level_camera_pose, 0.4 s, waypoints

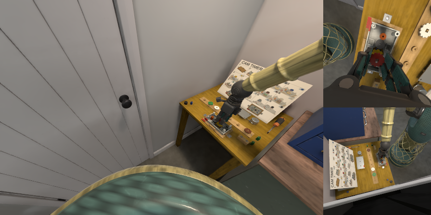R 382 539 421, 0 100 0, 85 0 53, 36. Camera 1414, 0 72 70, 100 0 0
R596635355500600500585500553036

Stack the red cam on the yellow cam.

R596641355500600499585500552030
